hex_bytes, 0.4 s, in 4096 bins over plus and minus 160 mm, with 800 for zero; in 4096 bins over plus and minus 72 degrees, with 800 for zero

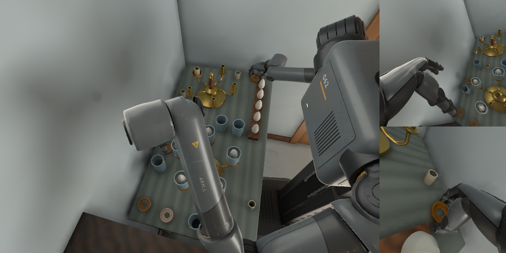R 319 1002 926, 0 100 0, -48 0 88, 60, tips 16 8 124, 27 84 125, 6 85 124, -13 40 67. L -141 494 284, 0 100 1, 55 1 -83, 96, tips 17 13 122, 29 -106 123, 6 -107 125, -13 -40 67. Base. Camera 1018, -7 86 51, 100 8 0

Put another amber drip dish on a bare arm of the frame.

80280380A80080080098A80B8247FC8007EE8018007E78018018077F3800800800800800800000800800800800800800800800800800800800800800800
